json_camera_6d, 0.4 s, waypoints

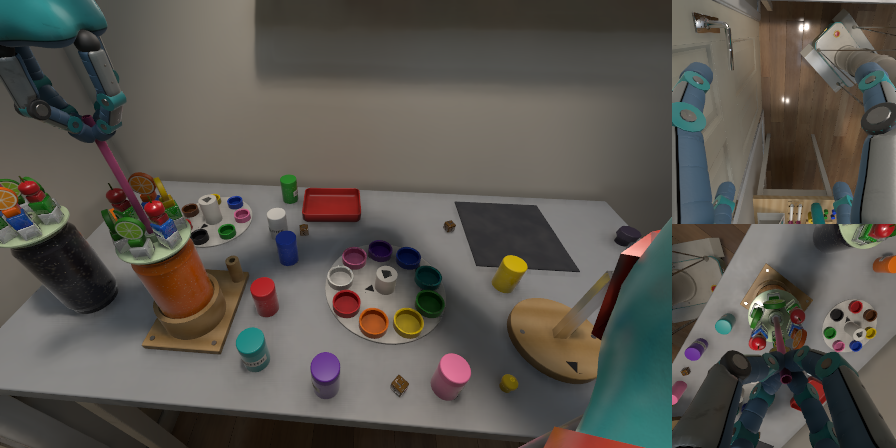R -227 -90 283, -10 70 70, 22 -67 70, 2, tips 0 -7 122, 8 0 122, 0 9 122, -8 0 122. L -407 -88 -118, 0 74 67, 74 -45 50, 126, tips 0 73 123, 73 0 123, 0 -73 123, -73 0 123. Base. Head -42 42. Camera 451, 0 -74 -67
{"right": {"position": [-0.227, -0.090, 0.283], "rotation": [-0.969, -0.228, 0.091, 0.225, -0.673, 0.705], "gripper": 0.002, "thumb": [0.000, -0.007, 0.122], "index": [0.008, 0.000, 0.122], "middle": [0.000, 0.009, 0.122], "ring": [-0.008, 0.000, 0.122]}, "left": {"position": [-0.407, -0.088, -0.118], "rotation": [-0.669, -0.496, 0.554, 0.744, -0.448, 0.497], "gripper": 0.126, "thumb": [0.000, 0.073, 0.123], "index": [0.073, 0.000, 0.123], "middle": [0.000, -0.073, 0.123], "ring": [-0.073, 0.000, 0.123]}, "base": [0.000, 0.000, 0.000], "head": [-0.732, 0.733]}

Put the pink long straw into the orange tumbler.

{"right": {"position": [-0.227, -0.055, 0.316], "rotation": [-0.969, -0.228, 0.092, 0.225, -0.673, 0.705], "gripper": 0.000, "thumb": [0.000, 0.005, 0.114], "index": [-0.009, 0.000, 0.112], "middle": [0.000, -0.008, 0.111], "ring": [0.009, 0.000, 0.111]}, "left": {"position": [-0.407, -0.089, -0.118], "rotation": [-0.668, -0.497, 0.554, 0.744, -0.447, 0.496], "gripper": 0.126, "thumb": [0.000, 0.073, 0.123], "index": [0.073, 0.000, 0.123], "middle": [0.000, -0.073, 0.123], "ring": [-0.073, 0.000, 0.123]}, "base": [0.000, 0.000, -0.001], "head": [-0.732, 0.731]}
